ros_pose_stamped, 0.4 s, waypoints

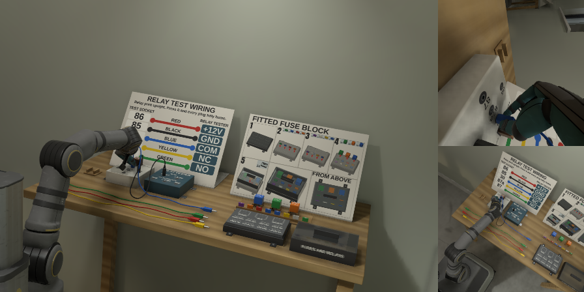R 626 36 59, 67 -21 -72, 35 93 5, 1, tips 11 29 104, 13 47 105, 5 38 53. Base. Camera -913 -712 640, 93 26 -27, 30 -95 11
pose: {position: {x: 0.6256, y: 0.0363, z: 0.0593}, orientation: {x: 0.175, y: 0.910, z: -0.043, w: 0.374}}
gripper: {position: 0.0009}
thumb: {thumb_x: 0.0109, thumb_y: 0.0292, thumb_z: 0.1035}
index: {index_x: 0.0134, index_y: 0.0471, index_z: 0.1054}
middle: {middle_x: 0.0054, middle_y: 0.0382, middle_z: 0.0525}
base: {forward: 0.0000, left: 0.0000, turn_left: 0.000}

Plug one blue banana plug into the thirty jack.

pose: {position: {x: 0.6265, y: 0.0365, z: 0.0577}, orientation: {x: 0.174, y: 0.912, z: -0.044, w: 0.370}}
gripper: {position: 0.0016}
thumb: {thumb_x: 0.0112, thumb_y: 0.0279, thumb_z: 0.1036}
index: {index_x: 0.0134, index_y: 0.0483, index_z: 0.1055}
middle: {middle_x: 0.0054, middle_y: 0.0377, middle_z: 0.0531}
